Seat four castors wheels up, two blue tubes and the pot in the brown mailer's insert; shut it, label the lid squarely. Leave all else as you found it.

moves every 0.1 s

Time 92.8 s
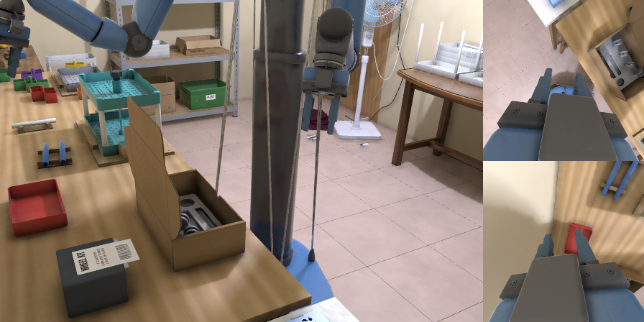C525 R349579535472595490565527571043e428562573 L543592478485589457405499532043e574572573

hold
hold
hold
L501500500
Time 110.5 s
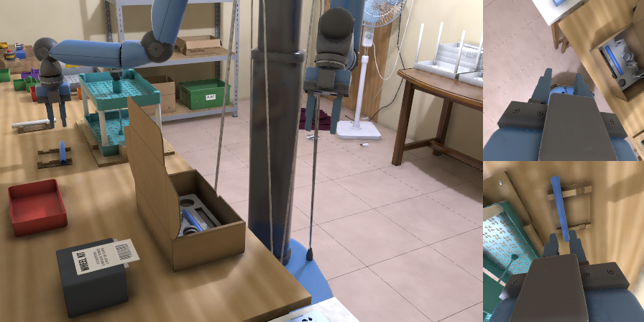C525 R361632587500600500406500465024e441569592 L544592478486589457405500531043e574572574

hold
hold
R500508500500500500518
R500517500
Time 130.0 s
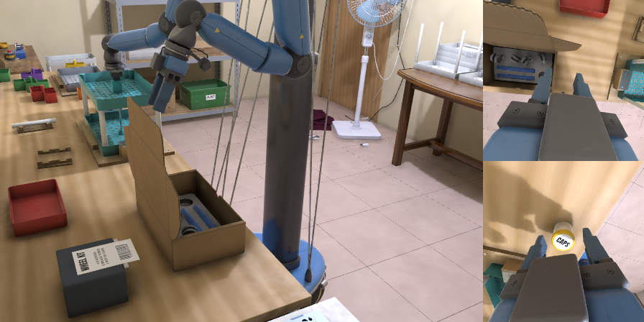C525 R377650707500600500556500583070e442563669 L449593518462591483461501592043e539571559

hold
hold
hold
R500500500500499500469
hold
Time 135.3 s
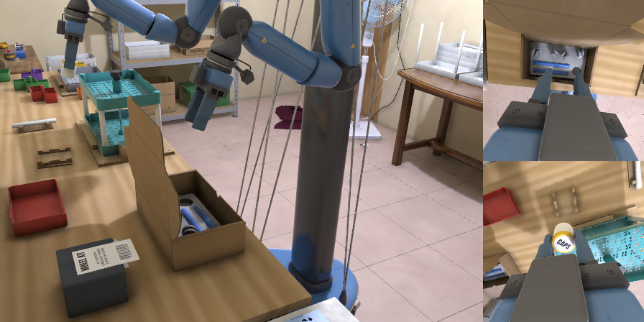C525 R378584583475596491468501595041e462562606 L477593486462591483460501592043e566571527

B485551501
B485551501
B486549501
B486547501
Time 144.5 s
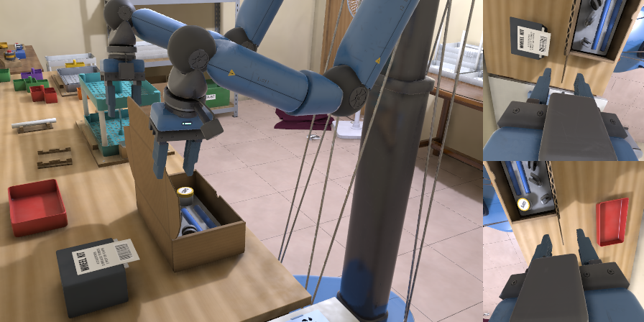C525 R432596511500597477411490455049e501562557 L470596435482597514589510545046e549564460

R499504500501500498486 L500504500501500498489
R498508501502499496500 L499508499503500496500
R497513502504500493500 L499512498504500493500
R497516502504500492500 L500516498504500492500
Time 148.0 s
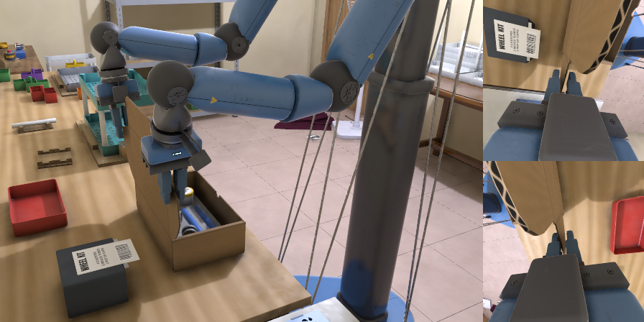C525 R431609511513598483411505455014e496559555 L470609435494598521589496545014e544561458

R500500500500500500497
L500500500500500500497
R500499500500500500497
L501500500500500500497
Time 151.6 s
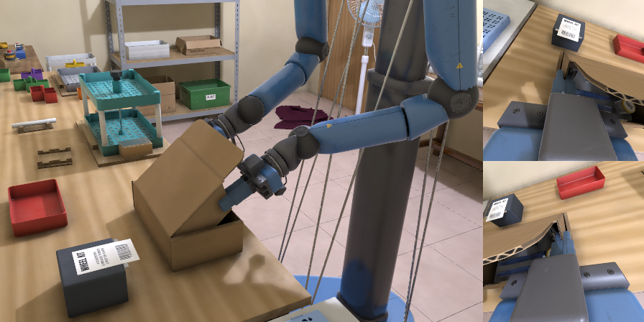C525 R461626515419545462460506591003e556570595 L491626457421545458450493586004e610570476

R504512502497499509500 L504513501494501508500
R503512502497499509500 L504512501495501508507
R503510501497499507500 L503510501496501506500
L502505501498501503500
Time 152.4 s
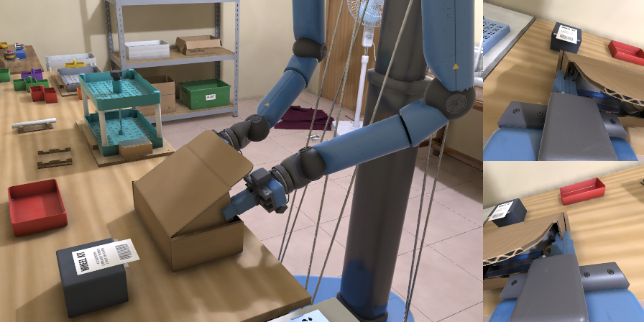C525 R463631516414530458457504590003e554570594 L492631458416530456453495588003e609570475

hold
hold
R500500500500500500527 L500501500500500500527
hold
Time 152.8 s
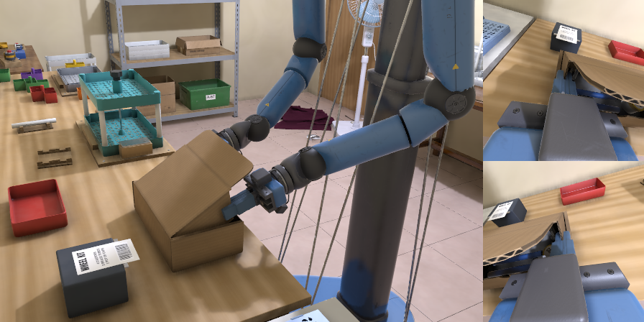C525 R463631516414530458457504590003e554570594 L492631458416530456452495588003e609570475

hold
R500500500500500499500
hold
hold
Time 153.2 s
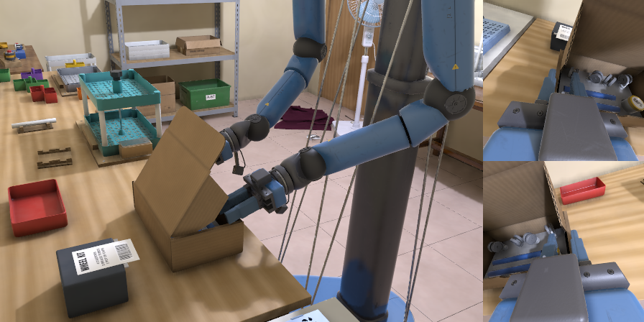C525 R463631516415531458457504590028e554570594 L492631458416531456453495588030e608570475

hold
hold
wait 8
L503498502
L510496506
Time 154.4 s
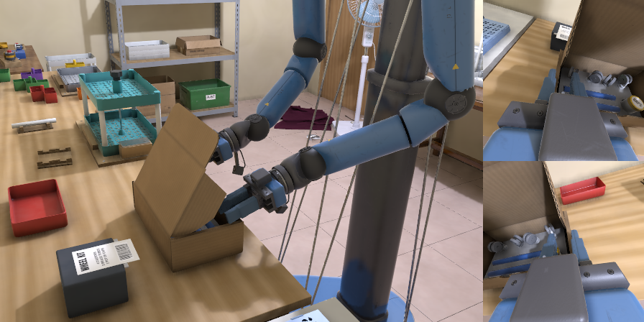C525 R463631516415531458457504590030e554570594 L493631458416531456452495588030e609570475

L513491514500503498500
L510482527500509496500
L504475537500515494500
L497472543500519494500
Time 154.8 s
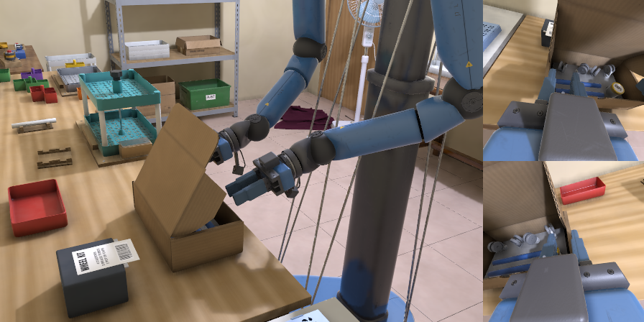C525 R463631516415531458457504590030e554570594 L497624469413536467463498593030e617567469

L491471546500521495500
L487472548499521496500
L483475548499520497500
L478478547499518497500
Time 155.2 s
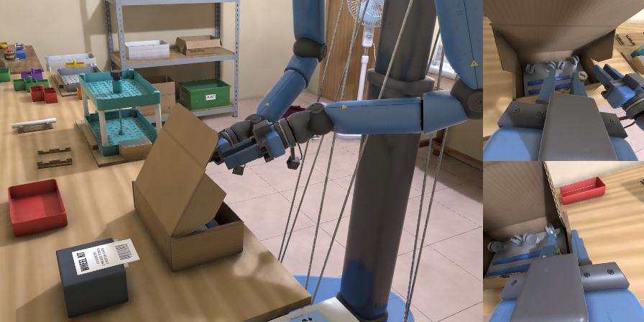C525 R463631516415531458457504590030e554570594 L492612489409542493493500600030e617566466

L474479545499516497500
L471481543500515497500
R503499501 L470482542501513497500
R510496505 L470481541501512496500
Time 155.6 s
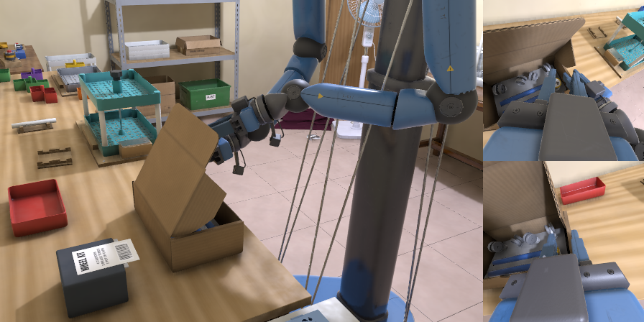C525 R463631516415531458457504590030e554570594 L481605506411545511513500599030e605571470

R515491507498501497500 L470481540500512495500
R516485505492503491500 L470480538499512494500
R514480501487504485500 L469480536498512493500
R511475497482504482500 L467480533497513491500
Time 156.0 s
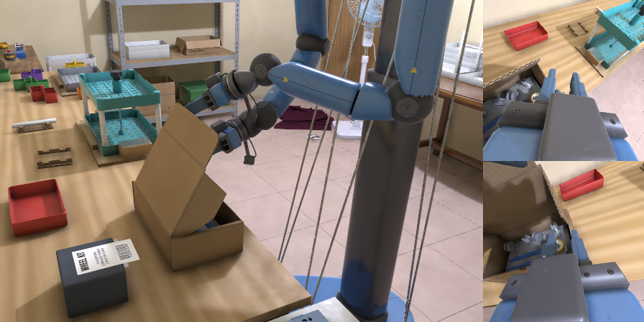C525 R470625518417537458462519591030e558567602 L466595526420553527532499595030e586573478

R510471493478504481500 L463482525495514489500
R511468494475505480500 L459487510491515485500
R513467493474505479500 L460494493488515482500
R515468489474504478500 L466503475486513482500
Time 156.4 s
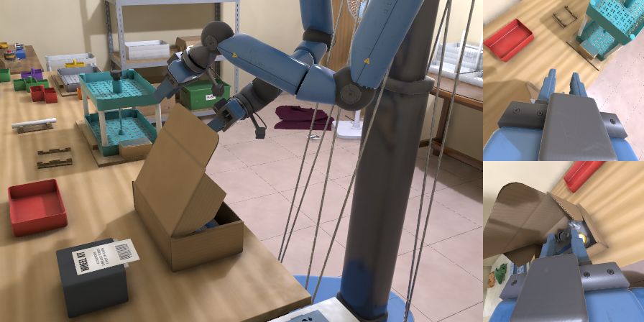C525 R475611515427544448481560578030e564564608 L449590531441573535552502585030e557568487

R514470485476505476500 L475510461486511482500
R512470482480506473500 L484515453488510483500
R510470481484506471500 L490518450490510485500
R509469481487505468500 L496521450491509487500
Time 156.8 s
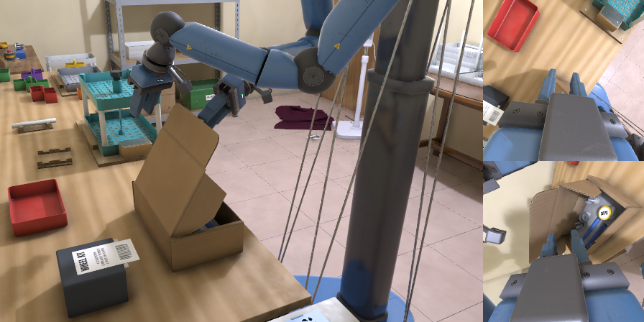C525 R480598509440553439516582556030e565564607 L440596512467590528566501575030e538559485

R509466482489503467500 L500522451492510488500
R509464484490500467500 L505523452494511488500
R508465483491497466500 L508524454495511489500
R505467479491495466500 L512526455497512490500
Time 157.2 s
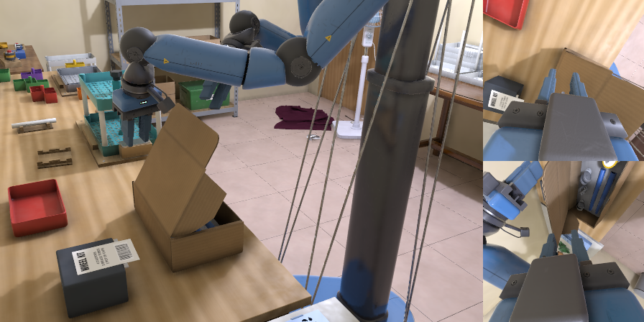C525 R484582501470566431556571543030e558570592 L442606491488597523577495563030e529554478

R499472474490494468500 L515525457498513491500
R491481471491494471500 L517524461499514492500
R487491473493495477500 L517522467501513494500
R489504483496498488500 L513516477501509496500
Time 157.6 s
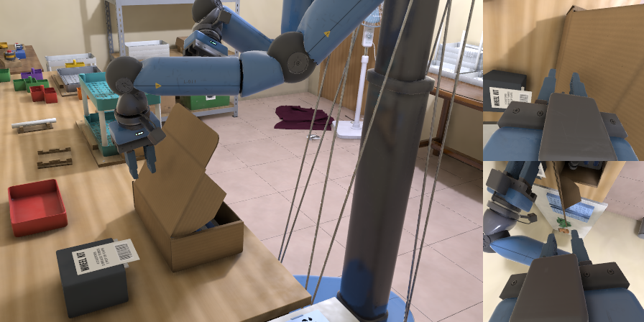C525 R481574489504561421578548541030e539573575 L449617473504597523587485546030e526550470

R493511494499500496500 L509508486500505497500
L505502495
R500501501 L502500500500501500500
hold
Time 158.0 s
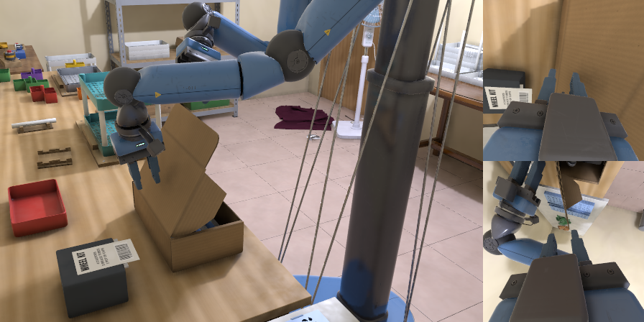C525 R479576488506560420580545540030e537573574 L451619470508597523589483542030e525549468

hold
hold
hold
L500500500
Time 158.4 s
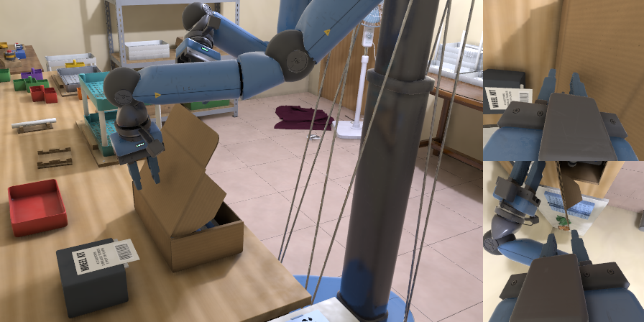C525 R479577488506560420580545540030e537573574 L451619470508597523589483542030e525549468

R501500500
hold
R500500500
hold
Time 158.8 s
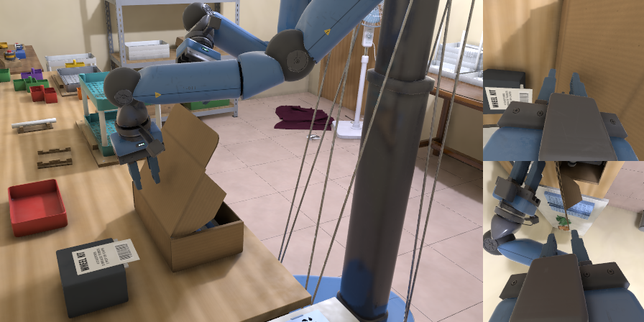C525 R479577488506560420580545540030e537573574 L451619470508597523589483542030e525549468

R500500500500500500506 L500500500500500500470
R500506500499500502500 L501502500
R501513500498500504500 L502504501
R501518500498500504500 L503506501
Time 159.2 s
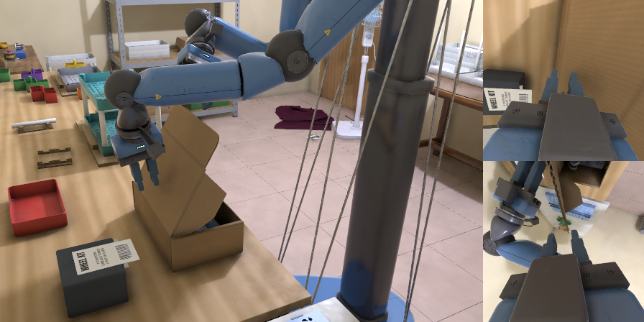C525 R479581487504559419578549540035e539573575 L452621470508597523589483542016e525549468

R498519499498500503500 L503506501
R495519498498500502500 L502506501
R492518496 L501506501
R492516496 L502506501
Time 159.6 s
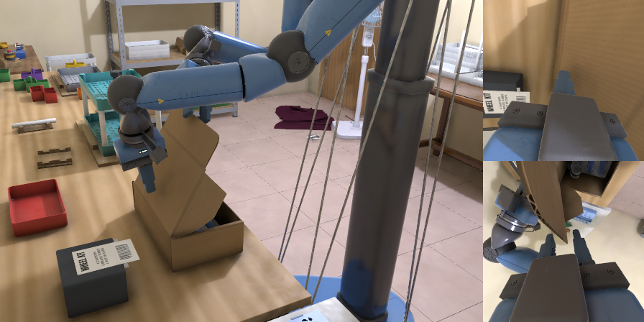C525 R477589486503557418577552539036e541573576 L452624470508597523589483542000e525549469

R493513496 L502506501
R495507498 L502503501
hold
hold
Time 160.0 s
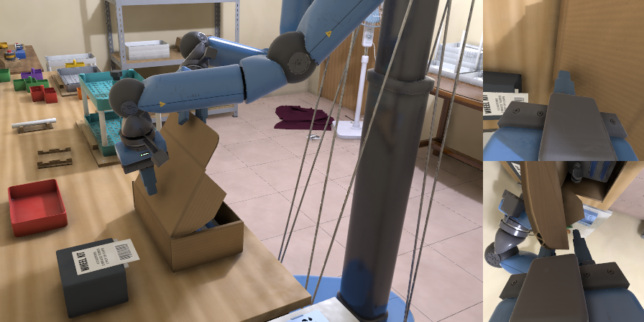C525 R475592485503557418577552538036e540573576 L453625471508597523589483542000e526550469

R501500500 L500500500
hold
hold
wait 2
R501499501
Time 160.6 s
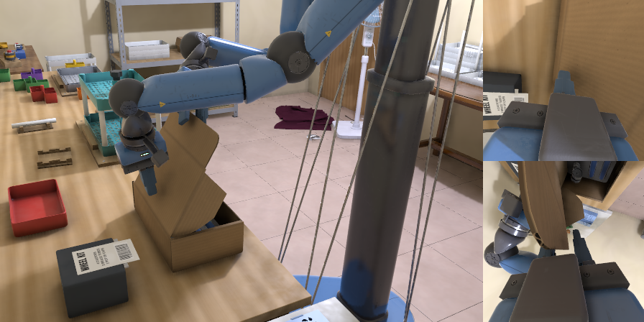C525 R475592485503557418577552539036e540573576 L453625470508597523589483542000e525550469

hold
hold
hold
R500500500500500500497
hold
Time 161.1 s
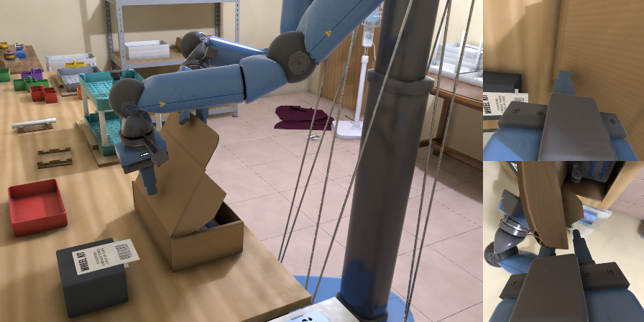C525 R475592486503557418577551539036e540573576 L453625470508597523589483542000e525550469

hold
R501500500500500500497
hold
R500499500500500500497
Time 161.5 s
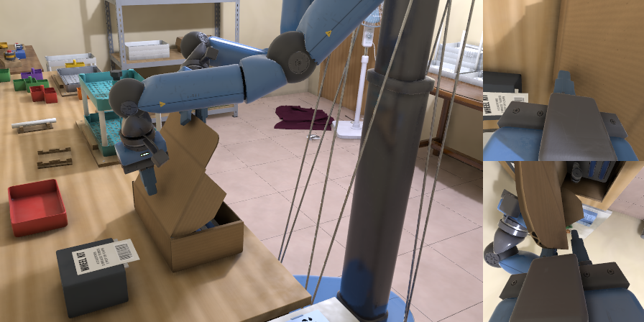C525 R475592486503557418577551539027e540573576 L453625470508597523589483542000e525550469

hold
R500500500500500500497
hold
R500500500500500500497
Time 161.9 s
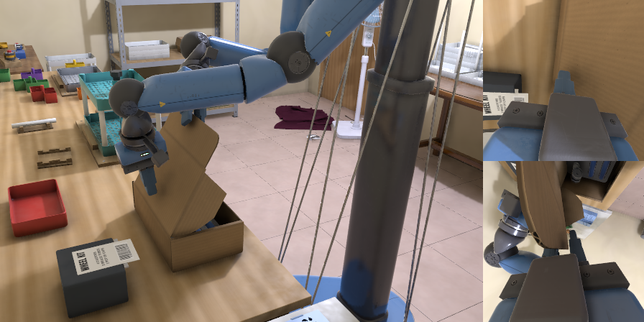C525 R475592485503557418577551539021e540573576 L453625470508597523589483542000e525550469

hold
R500499500500500500497
hold
R501500500500500500497
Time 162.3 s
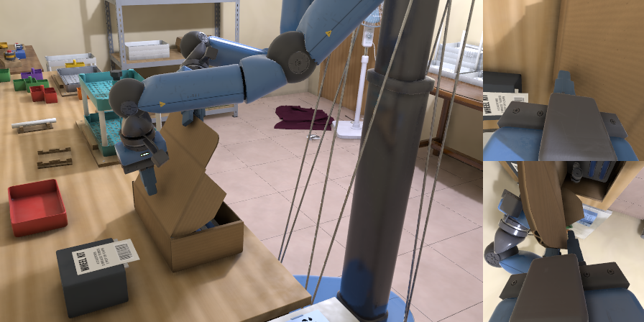C525 R475592485503557418577551539015e540573576 L453625470508597523589483542000e525550469

hold
R500500500500500500497
hold
R500499500500500500497
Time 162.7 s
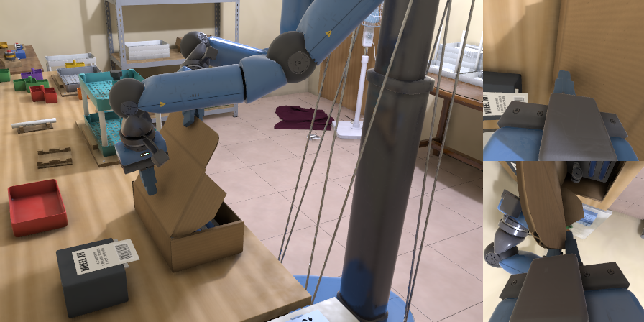C525 R475592485503557418577551539007e540573576 L453625470508597523589483542000e525550469

hold
R500499501500500500497
hold
R501500500
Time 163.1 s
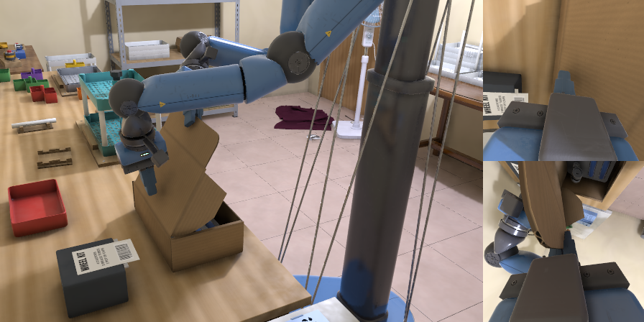C525 R475592486503557418577551539006e540573576 L453625470508597523589483542000e525550469

R501500500500500501500 L501501501
R502501501498500504500 L504504502
R503502502496500508500 L506506502
R505504503493500514500 L505506502
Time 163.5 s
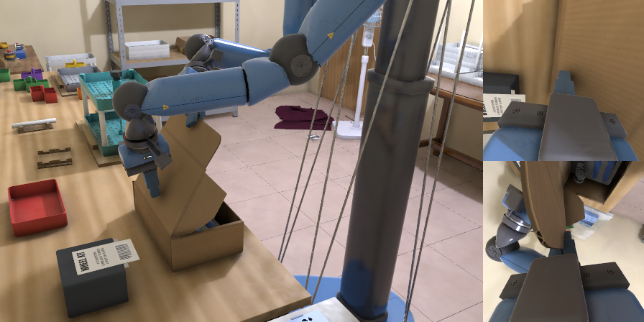C525 R476592486498554416572559536006e543573577 L455627471508597523589483542000e527551469

R507506503490500519500 L503504502
R507508503488500522500 L502502502
R506508503488500522500
R505509503488500522500 L501500500
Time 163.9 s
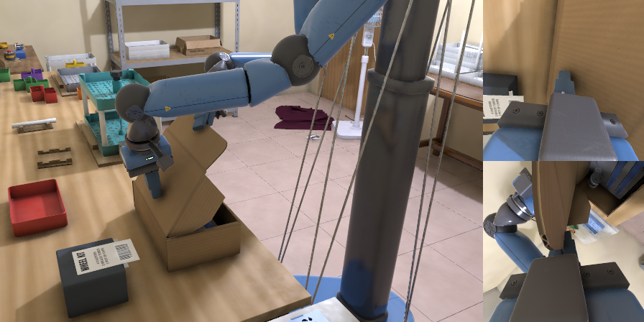C525 R479596487484537409548584526007e554572585 L455628472507597523589483542000e527552469

R504510502487500522500
R502510501487500522500 L501501500
R501510501487500522500
R500511500487500521500
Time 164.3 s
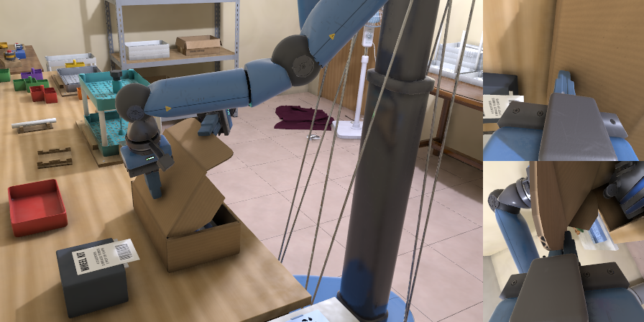C525 R481601489476514404517598510007e559570589 L455628472507597523589483542000e528552469

R499511499487500521500
R498511498488500522500
R497510497488500522500
R496510497487500522500
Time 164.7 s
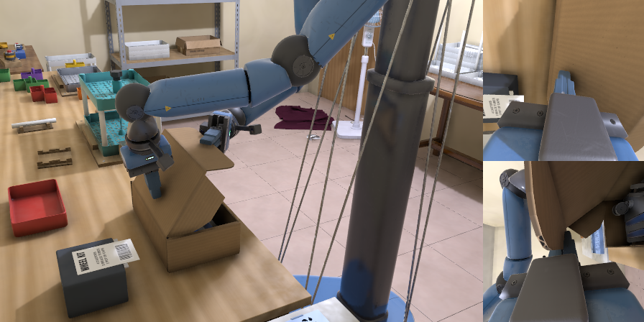C525 R481606489475490404485599494006e554571586 L455627471507597523589483542000e528552469

R495510496487500523500
R494509496488499522500
R493507496489499521500 L502502501
R494505496491500517500
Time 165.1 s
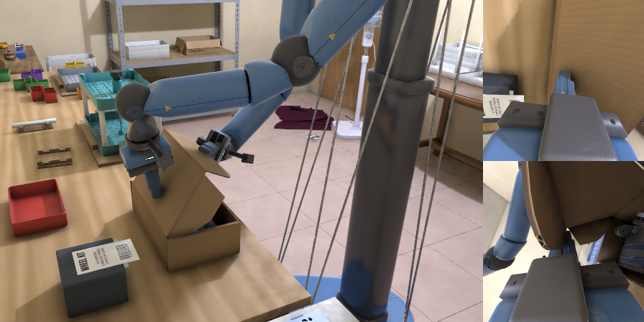C525 R480610488482467407455586478006e539573575 L455627471507597523589484542000e528552469

R495502496493500511500
R497500497496499505500
hold
hold
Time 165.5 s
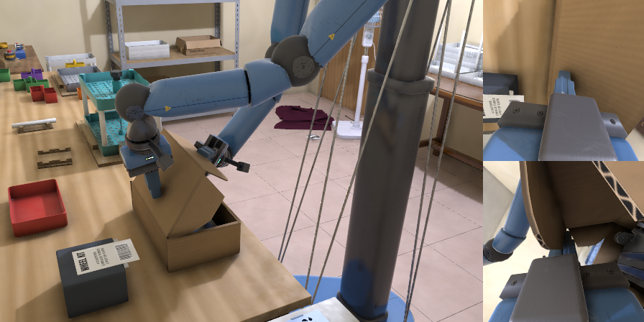C525 R479611488484462409449582475006e531572570 L455627471507597523589483542000e528552469

R499498498500499500534
hold
hold
hold
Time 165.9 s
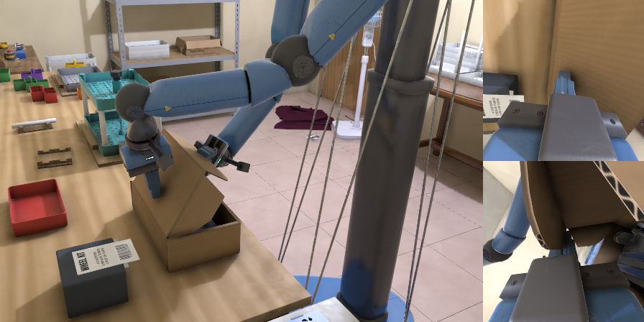C525 R479611488484462409449582475013e531572570 L455627471507597523589483542000e528552469

hold
R500498499
hold
R499499499499500500500
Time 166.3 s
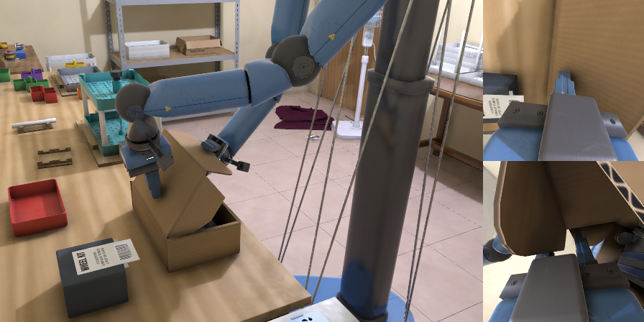C525 R479611488485462409449582474041e531572570 L455628471507597523589483542000e528552469

R499499499
R498501498500500499500
R496504497501499498500 L502502501
R494509497504499493500
